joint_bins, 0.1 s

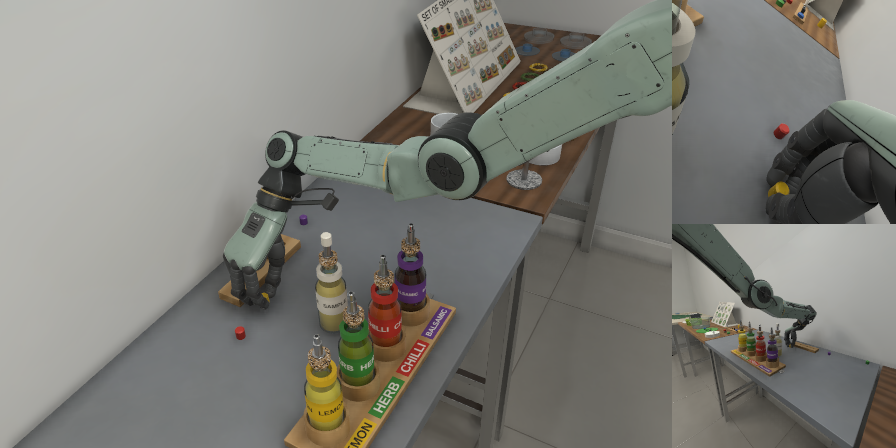R joints -4 41 40 38 -80 -93, 683 168 23, 0 0 -100, -1 100 0, 6, tips 20 44 148, 31 70 150, 8 69 150, -13 49 74. Torso joints 763. Base. Camera -27 702 810, 56 -58 -59, -75 -66 -6

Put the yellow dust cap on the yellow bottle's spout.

128 121 146 127 121 137 0 128 128 128 128 128 128 128 128 127 128 128 128 128 128 128 128
